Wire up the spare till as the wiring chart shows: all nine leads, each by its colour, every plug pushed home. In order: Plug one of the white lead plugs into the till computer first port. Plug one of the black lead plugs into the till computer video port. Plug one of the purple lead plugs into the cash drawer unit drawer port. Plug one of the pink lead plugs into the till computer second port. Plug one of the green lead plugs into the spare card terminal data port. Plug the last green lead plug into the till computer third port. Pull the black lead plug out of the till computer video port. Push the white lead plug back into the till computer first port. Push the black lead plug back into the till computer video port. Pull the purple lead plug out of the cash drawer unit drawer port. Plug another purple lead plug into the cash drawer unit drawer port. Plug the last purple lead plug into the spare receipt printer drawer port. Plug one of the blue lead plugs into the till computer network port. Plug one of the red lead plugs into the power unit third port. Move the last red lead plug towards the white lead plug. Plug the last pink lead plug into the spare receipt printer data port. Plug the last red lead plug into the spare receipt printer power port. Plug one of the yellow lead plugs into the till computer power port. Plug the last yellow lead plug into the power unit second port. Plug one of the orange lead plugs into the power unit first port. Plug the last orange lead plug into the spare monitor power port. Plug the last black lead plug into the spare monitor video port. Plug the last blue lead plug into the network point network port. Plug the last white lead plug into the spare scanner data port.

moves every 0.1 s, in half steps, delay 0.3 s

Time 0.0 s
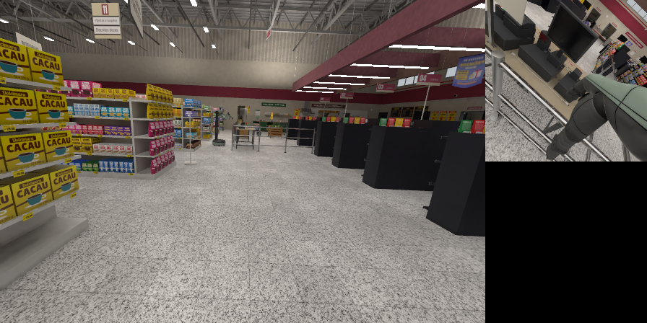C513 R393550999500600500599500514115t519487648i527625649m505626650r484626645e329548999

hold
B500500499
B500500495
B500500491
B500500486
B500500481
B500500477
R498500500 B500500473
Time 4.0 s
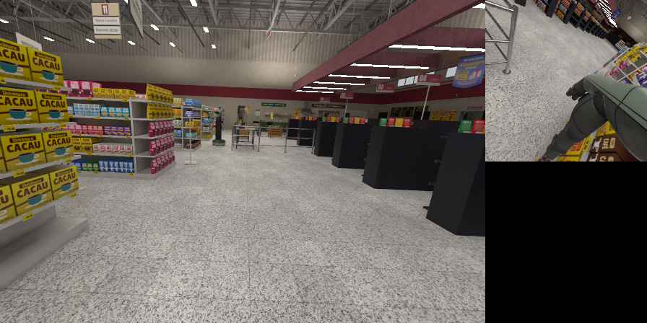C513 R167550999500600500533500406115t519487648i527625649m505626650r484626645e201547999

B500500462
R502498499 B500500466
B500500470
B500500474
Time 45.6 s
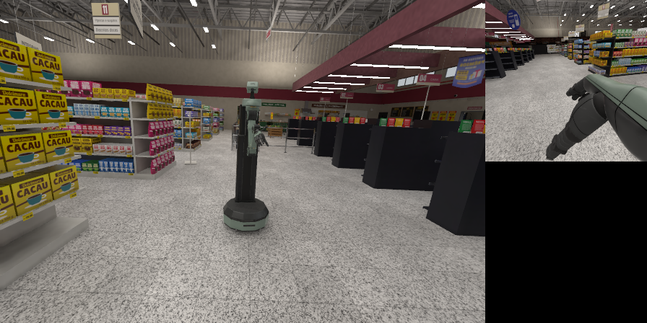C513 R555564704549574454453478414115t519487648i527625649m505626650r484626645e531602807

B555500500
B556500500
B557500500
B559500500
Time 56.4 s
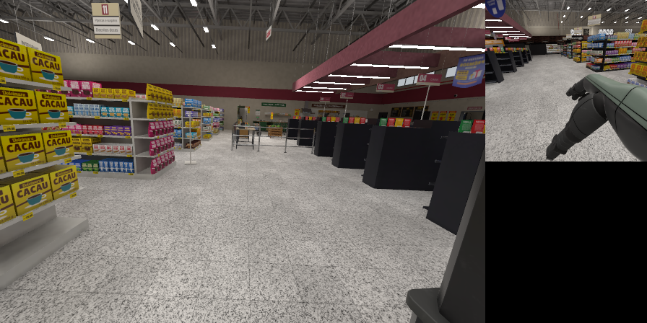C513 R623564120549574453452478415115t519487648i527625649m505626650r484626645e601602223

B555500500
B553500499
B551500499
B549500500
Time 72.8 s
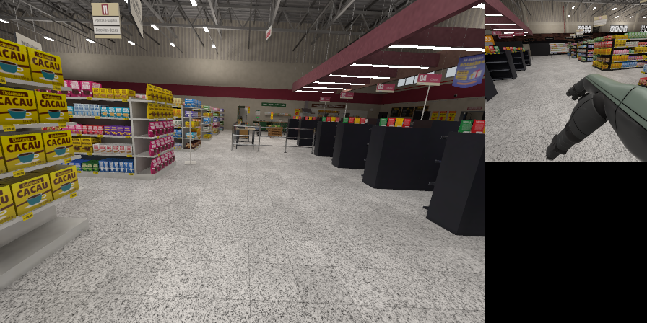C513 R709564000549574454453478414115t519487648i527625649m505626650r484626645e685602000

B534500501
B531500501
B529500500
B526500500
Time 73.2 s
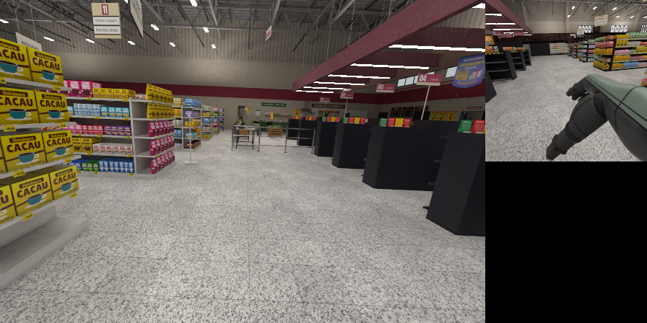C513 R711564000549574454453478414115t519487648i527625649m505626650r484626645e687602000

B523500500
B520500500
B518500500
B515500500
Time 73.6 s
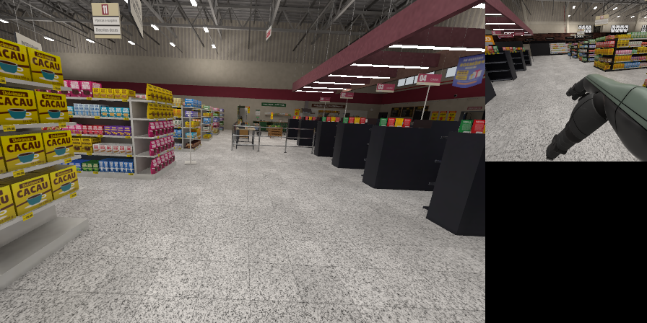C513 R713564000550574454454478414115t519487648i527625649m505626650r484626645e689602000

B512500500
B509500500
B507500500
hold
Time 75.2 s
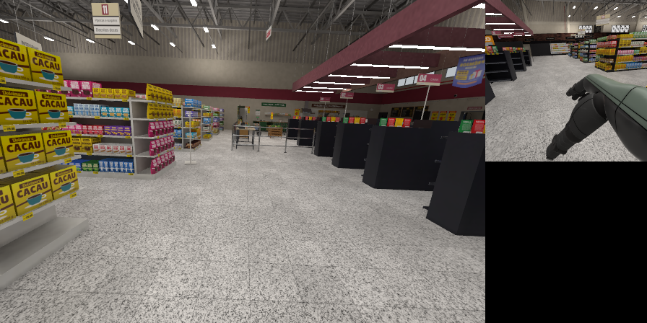C513 R716564000550574454454478414115t519487648i527625649m505626650r484626645e692602000

B540500501
B543500502
B545500502
B547500502
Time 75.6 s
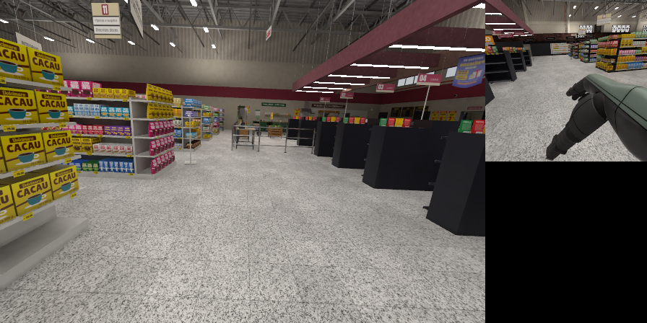C513 R719564000550574454454478414115t519487648i527625649m505626650r484626645e694602000

B550500501
B553500501
B555500502
B556500502
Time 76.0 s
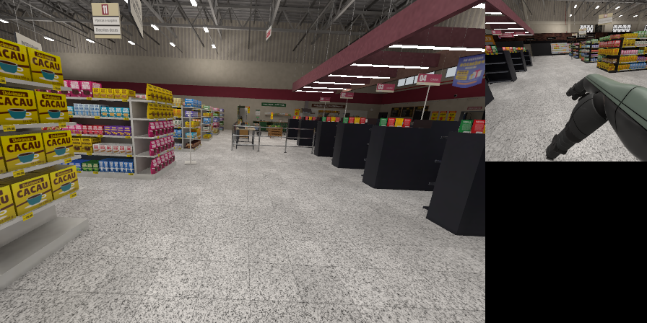C513 R722564000550574454454478414115t519487648i527625649m505626650r484626645e697602000

B558500502
B560500502
B562500502
B563500502
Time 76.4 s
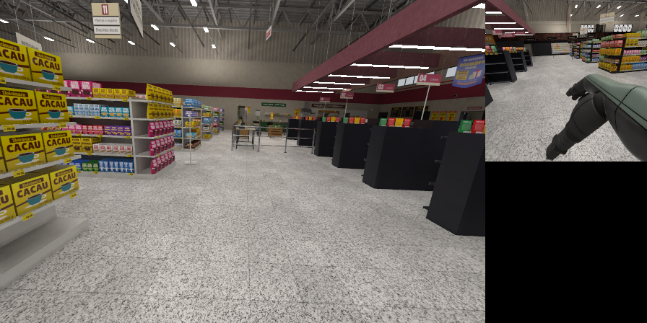C513 R726564000550574455455478414115t519487648i527625649m505626650r484626645e701602000

B564500502
B564500502
B565500502
B566500502
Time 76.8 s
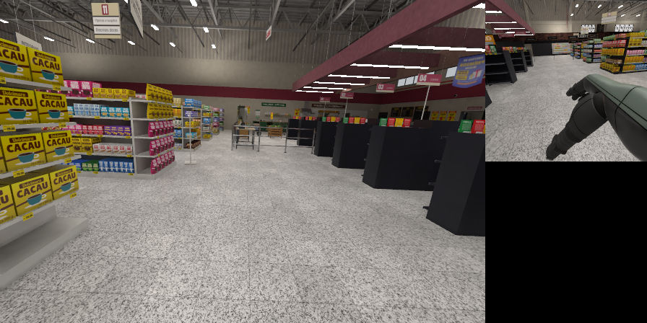C513 R731564000550574455455478413115t519487648i527625649m505626650r484626645e705602000

B566500502
B566500502
B567500502
B567500502
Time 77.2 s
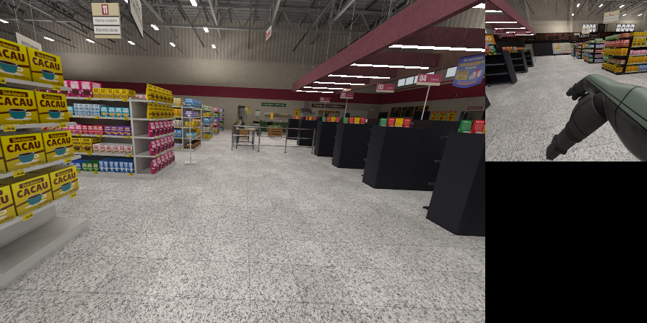C513 R736564000551574455456478413115t519487648i527625649m505626650r484626645e710602000

B566500502
B565500502
B564500502
B563500502
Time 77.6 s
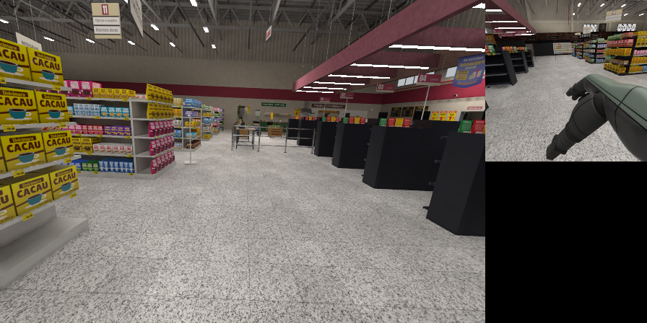C513 R742564000551574456456478413115t519487648i527625649m505626650r484626645e715602000

B562500502
B561500502
B559500502
B557500502
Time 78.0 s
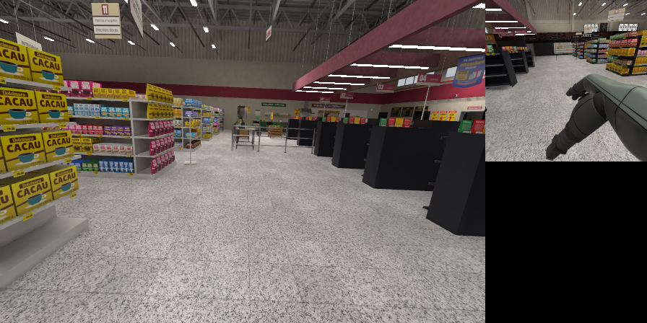C513 R747564000551574456457478413115t519487648i527625649m505626650r484626645e720602000

B556500502
B554500501
B551500501
B549500502
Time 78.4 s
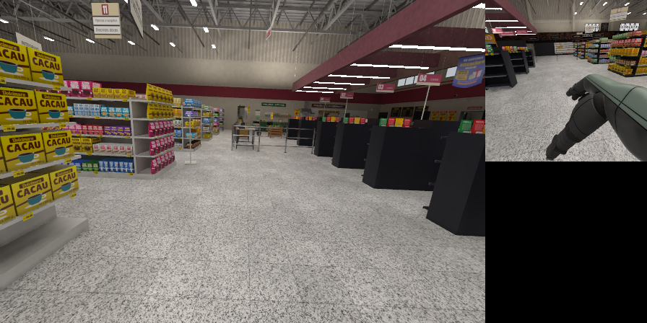C513 R753564000551574456457478412115t519487648i527625649m505626650r484626645e724602000

B547500502
B544500501
B541500501
B538500501
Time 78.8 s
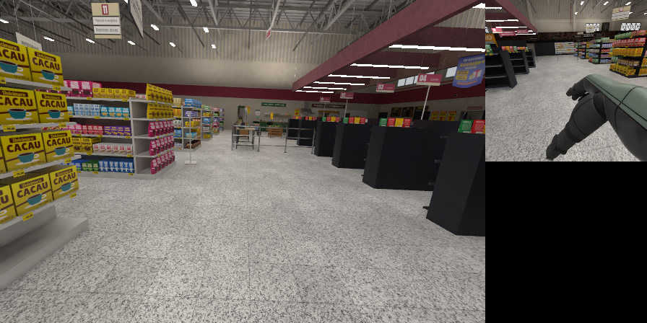C513 R757564000552574456458478412115t519487648i527625649m505626650r484626645e729602000

B535500501
B532500501
B529500501
B526500501
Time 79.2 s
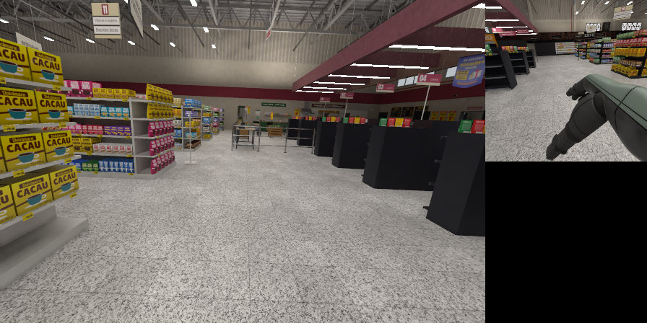C513 R761564000552574457458478412115t519487648i527625649m505626650r484626645e732602000

B522500501
B519500500
B516500500
B512500500
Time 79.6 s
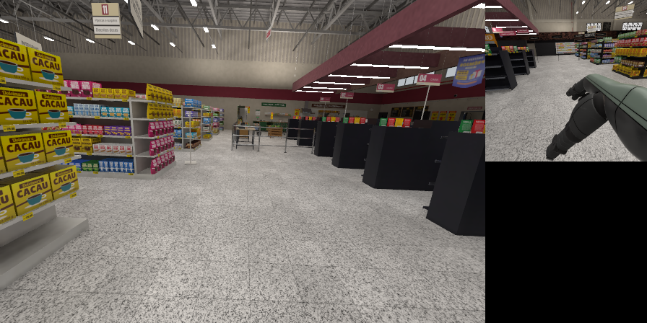C513 R764564000552574457458478412115t519487648i527625649m505626650r484626645e735602000

B508500500
B505500499
hold
B502500499
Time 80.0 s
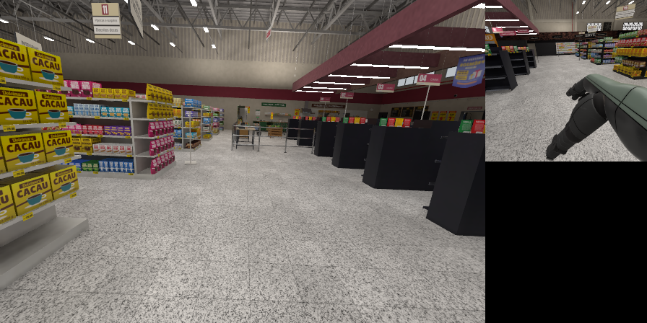C513 R766564000552574457458478412115t519487648i527625649m505626650r484626645e736602000

B505500500
B510500500
B513500500
B516500500
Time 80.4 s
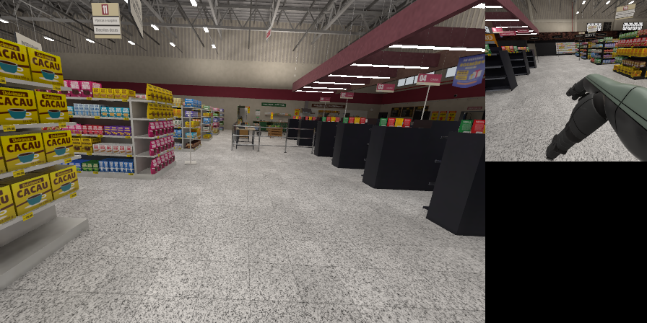C513 R766564000552574457458478412115t519487648i527625649m505626650r484626645e736602000

B520500500
B524500500
B527500500
B530500500
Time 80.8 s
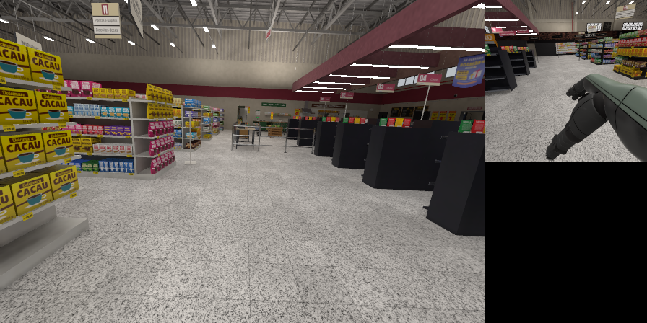C513 R767564000552574457458478412115t519487648i527625649m505626650r484626645e737602000

B533500500
B536500500
B539500500
B542500500
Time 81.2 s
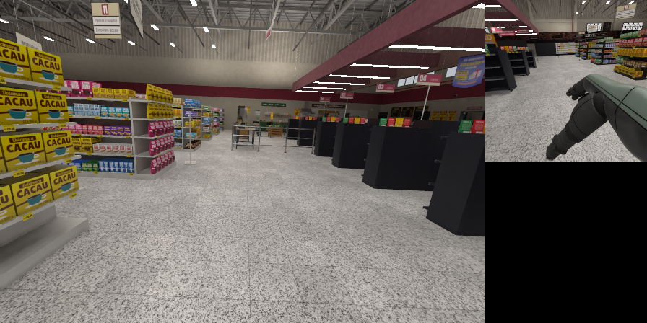C513 R769564000552574457458478412115t519487648i527625649m505626650r484626645e739602000

B545500499
B547500499
B550500499
B552500499
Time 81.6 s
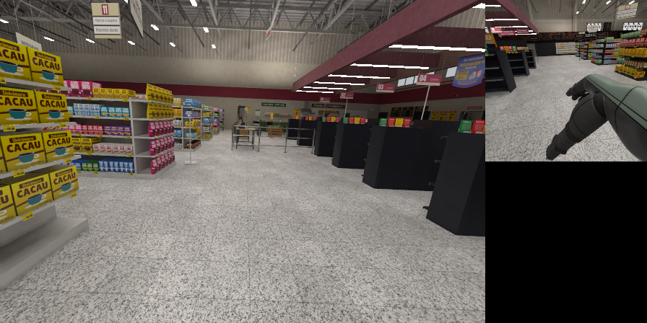C513 R772564000552574456458478412115t519487648i527625649m505626650r484626645e742602000

B554500499
B556500500
B558500500
B560500499
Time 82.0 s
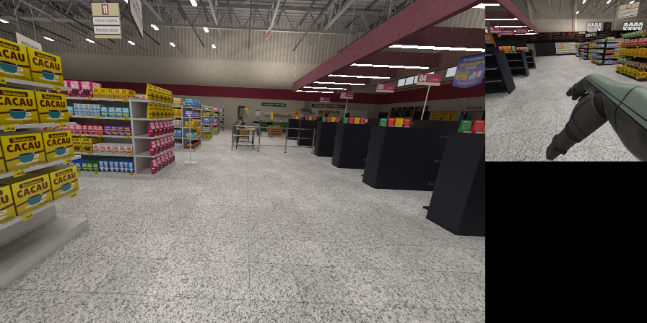C513 R775564000552574456458478412115t519487648i527625649m505626650r484626645e746602000

B561500499
B563500499
B564500499
B564500499
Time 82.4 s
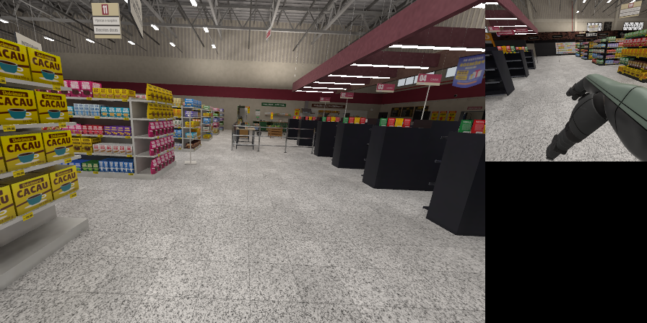C513 R780564000552574456458478412115t519487648i527625649m505626650r484626645e751602000

B565500499
B566500499
B566500499
B566500499
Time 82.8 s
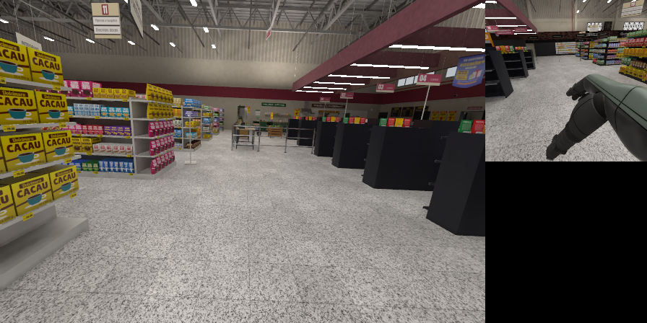C513 R784564000552574456457478412115t519487648i527625649m505626650r484626645e756602000

B567500499
B567500499
B566500499
B565500499
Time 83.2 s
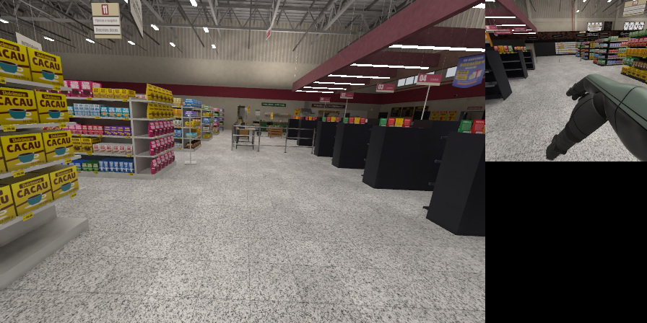C513 R789564000551574456457478412115t519487648i527625649m505626650r484626645e761602000

B564500499
B563500499
B562500500
B562500500
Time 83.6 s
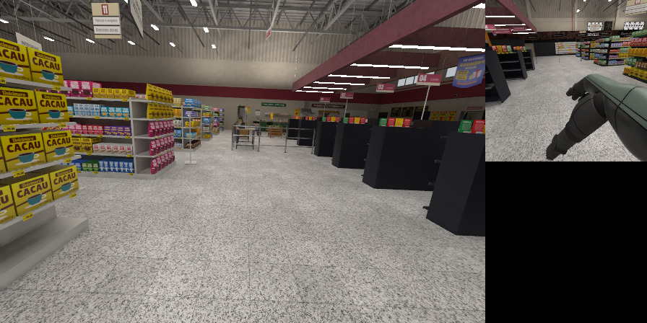C513 R794564000551574456457478413115t519487648i527625649m505626650r484626645e766602000

B560500499
B557500499
B556500499
B554500499
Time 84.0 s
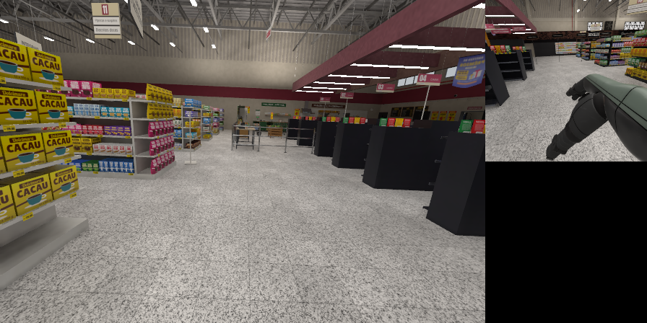C513 R798564000551574456457478413115t519487648i527625649m505626650r484626645e770602000

B552500499
B549500500
B547500500
B544500499
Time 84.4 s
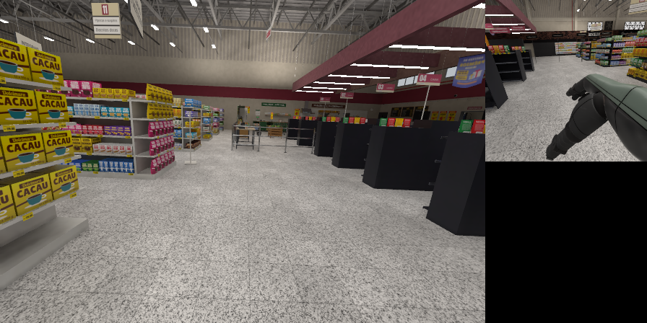C513 R802564000551574456457478413115t519487648i527625649m505626650r484626645e774602000

B541500499
B539500500
B536500500
B532500499
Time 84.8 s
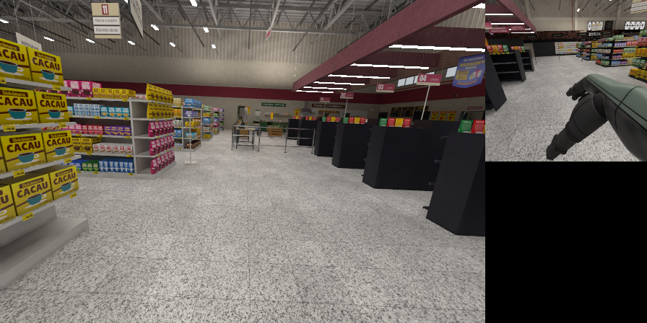C513 R805564000551574456457478413115t519487648i527625649m505626650r484626645e778602000

B529500499
B526500500
B523500500
B519500500
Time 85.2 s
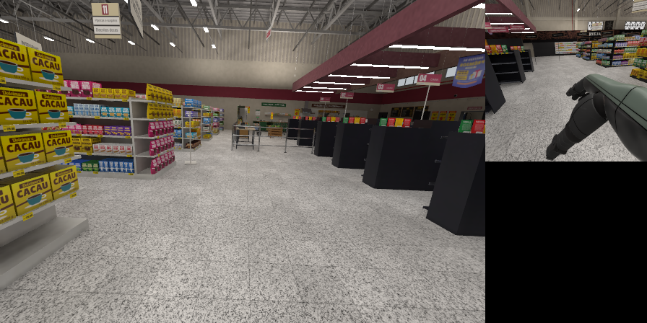C513 R808564000551574456456478413115t519487648i527625649m505626650r484626645e780602000

B516500500
B513500500
B509500500
B505500500
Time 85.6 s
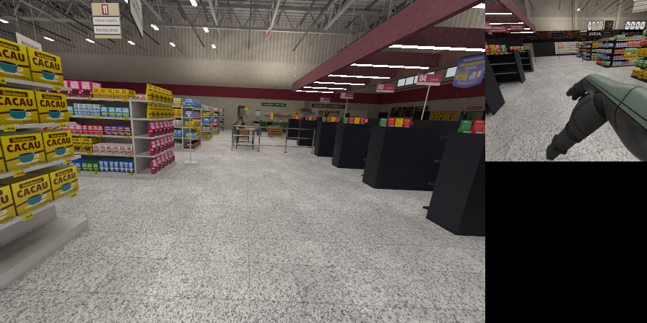C513 R809564000551574456456478413115t519487648i527625649m505626650r484626645e782602000

hold
B502500500
B505500500
B509500500
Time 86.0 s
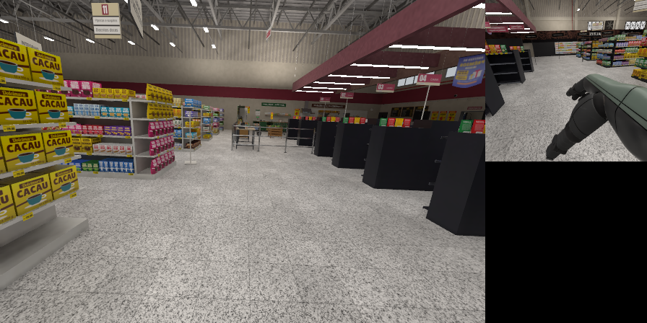C513 R810564000551574456456478413115t519487648i527625649m505626650r484626645e783602000

B512500500
B516500500
B519500500
B522500500
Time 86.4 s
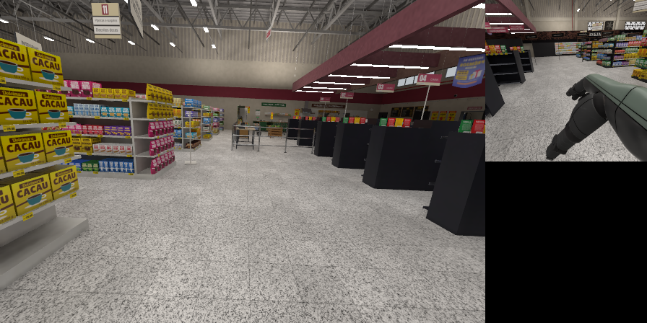C513 R810564000551574455456477413115t519487648i527625649m505626650r484626645e783602000

B525500500
B529500500
B532500499
B535500499
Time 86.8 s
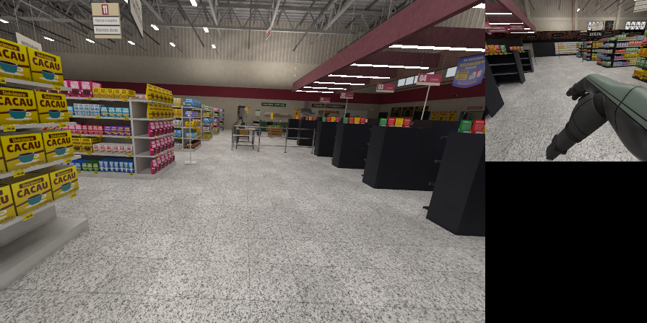C513 R812564000551574455456478413115t519487648i527625649m505626650r484626645e784602000

B538500500
B541500500
B543500500
B546500500
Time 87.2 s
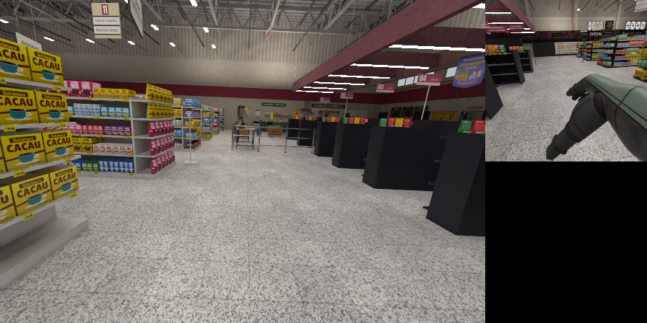C513 R814564000551574455456478413115t519487648i527625649m505626650r484626645e787602000

B548500500
B551500500
B553500500
B555500500
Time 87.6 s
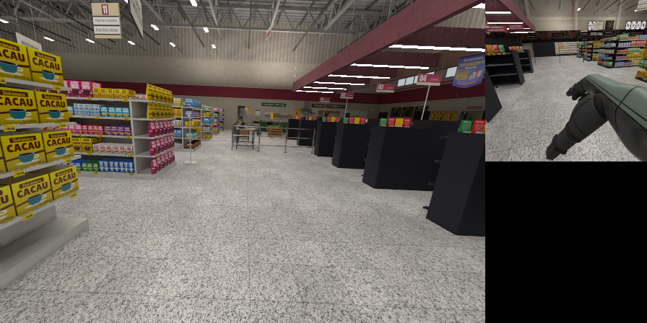C513 R817564000551574455456478413115t519487648i527625649m505626650r484626645e790602000

B557500500
B559500500
B560500500
B561500499
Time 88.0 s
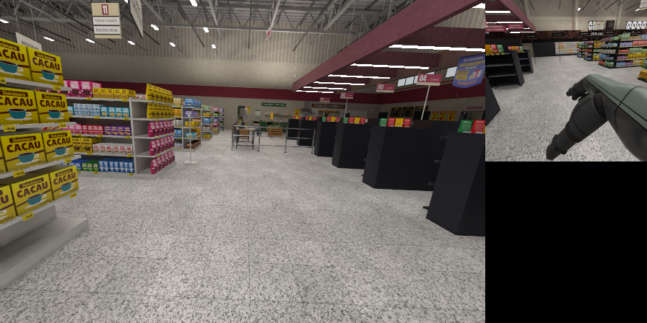C513 R821564000551574455456478413115t519487648i527625649m505626650r484626645e793602000

B563500499
B564500500
B565500500
B565500500
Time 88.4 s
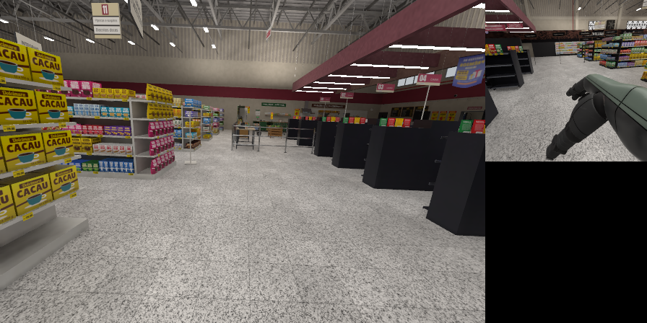C513 R825564000551574455456478413115t519487648i527625649m505626650r484626645e798602000

B566500500
B566500500
B566500500
B567500500
